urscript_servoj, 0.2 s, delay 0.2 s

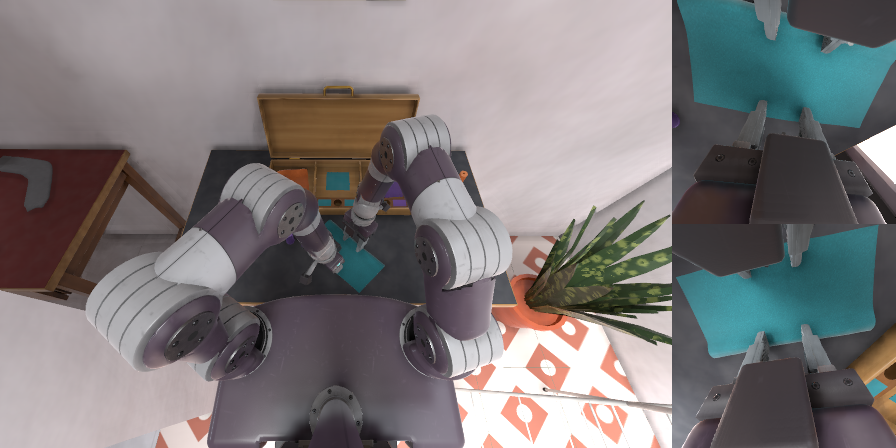R joints -16 36 33 96 27 24 -143, 376 -58 825, -14 15 -98, 72 70 0, 48. L joints -34 2 77 89 80 2 -90, 306 13 818, 14 -14 -98, -70 -71 0, 48. Torso joints 718. Base. Head 0 60. Camera 9 0 1577, 50 0 -87, 0 -100 0
servoj([-0.2767, 0.6286, 0.5690, 1.6695, 0.4630, 0.4126, -2.5011]) # right
rq_move(124) # right
servoj([-0.5924, 0.0426, 1.3402, 1.5547, 1.3883, 0.0410, -1.5701]) # left
rq_move(125) # left
set_torso([0.718])
set_base([0.000, 0.000, 0.0000])
set_head([-0.0012, 1.0455])

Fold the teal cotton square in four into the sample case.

servoj([-0.2797, 0.6459, 0.5804, 1.6532, 0.4808, 0.3988, -2.5172]) # right
servoj([-0.5921, 0.0524, 1.3603, 1.5246, 1.3875, 0.0413, -1.5696]) # left
set_base([0.000, 0.000, -0.0003])
set_head([-0.0021, 1.0436])
